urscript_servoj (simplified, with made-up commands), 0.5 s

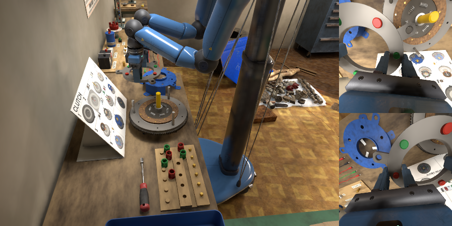R joints -22 4 109 0 -113 30, 427 -81 206, 0 1 -100, 14 99 1, 36. L joints -21 7 105 0 -112 13, 449 71 206, -1 0 -100, 13 99 0, 36. Torso joints 836. Base. Camera 324 1003 742, -2 -78 -63, -100 2 1
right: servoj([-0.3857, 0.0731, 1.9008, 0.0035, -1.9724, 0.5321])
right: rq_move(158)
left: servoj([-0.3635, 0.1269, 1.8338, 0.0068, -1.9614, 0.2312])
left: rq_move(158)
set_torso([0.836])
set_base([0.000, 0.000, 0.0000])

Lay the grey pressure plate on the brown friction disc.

right: servoj([-0.3767, 0.0714, 1.9095, 0.0047, -1.9801, 0.5203])
right: rq_move(201)
left: servoj([-0.3723, 0.1329, 1.8323, -0.0030, -1.9669, 0.2312])
left: rq_move(202)
set_base([-0.055, 0.081, 0.0603])
